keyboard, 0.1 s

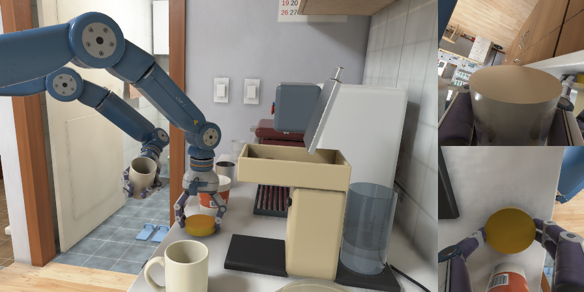R -38 394 768, -1 100 -1, -99 -1 16, 73, tips 0 -47 145, 12 42 147, -12 43 147. L -218 340 830, -6 41 -91, 96 27 5, 17, tips 0 22 142, 12 -13 144, -12 -13 144. Camera 418, 1 24 97, 100 -3 0

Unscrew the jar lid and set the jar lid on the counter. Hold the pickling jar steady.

R> f2 x13 thumb 0 -9 0 index 0 7 0 middle 0 7 0 L> x16
